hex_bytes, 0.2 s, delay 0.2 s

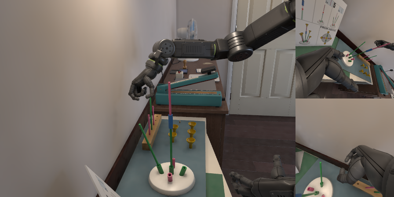R -32 308 795, 8 84 -54, -97 20 16, 12, tips 15 22 90, 14 57 92, 6 36 62, -8 34 55, -18 33 50. L 219 342 443, 8 15 99, 89 -45 0, 81, tips 13 10 103, 18 -89 104, 3 -90 105, -11 -90 102, -24 -88 86. Base. Camera 533, -2 36 93, 100 5 0

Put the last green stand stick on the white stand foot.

5F38546FB6F38028A1D88800800800800800800800800800800800800800800800800800800800800800000800800800800800800800800800800800800800800800800800800
